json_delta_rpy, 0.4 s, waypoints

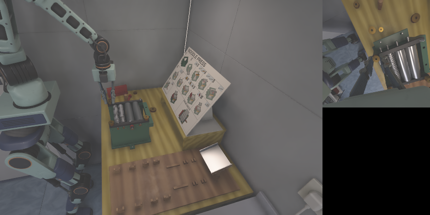R 365 -20 177, 0 1 -100, 99 -13 0, 23. Base. Camera 403 -780 700, 24 75 -62, 96 -28 4

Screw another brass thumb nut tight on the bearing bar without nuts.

{"arm": {"position": {"x": 0.3, "y": -0.3, "z": -0.3}, "rotation": {"roll": -0.4, "pitch": 0.2, "yaw": -48.6}, "grip": 0.09}, "base": {"forward": 0.0, "left": 0.4, "turn_left": 0.0}}
